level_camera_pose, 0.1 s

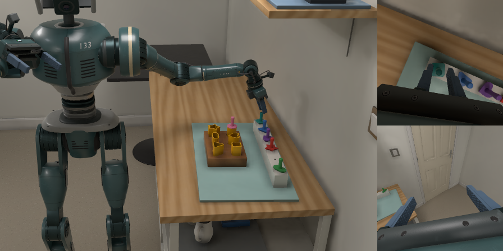R -401 450 1236, 78 32 -53, -48 -23 -85, 110. L 348 861 1883, 35 93 9, 24 0 -97, 30. Base. Camera 1797, 1 45 89, 100 -2 0
R400612559578532447452477415110 L587715721535593509524500403030 B500500500

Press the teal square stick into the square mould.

L587718721
